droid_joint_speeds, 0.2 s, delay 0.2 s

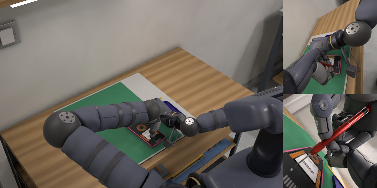R joints 69 24 -96 102 -25 -50 84, 608 68 836, 73 24 -64, 46 51 73, 0, tips 35 65 102, 20 42 63, 5 40 64, -10 38 59, -22 37 55. L joints 114 38 -119 123 67 -50 63, 472 79 855, -4 5 -100, -85 52 6, 0, tips 17 -34 107, 19 -54 108, 6 -45 63, -10 -43 56, -22 -42 51. Torso joints 563. Base. Camera -283 470 1796, 69 -31 -66, -39 -92 2

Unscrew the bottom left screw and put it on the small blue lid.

[0.00, 0.00, 0.00, -0.01, 0.00, 0.00, 0.00, 1.00, 0.000, 0.000, 0.000, 0.000, 0.000, 0.000, 0.000, 0.000, 0.000, 0.000, 0.000, 0.000, 0.000, 0.000, 0.000, -0.35, 0.11, 0.35, -0.39, 1.29, 0.00, -2.44, 1.00, 0.000, 0.000, 0.000, 0.000, 0.000, 0.000, 0.000, 0.000, 0.000, 0.000, 0.000, 0.000, 0.000, 0.000, 0.000, 0.002, 0.000, 0.000, 0.00]
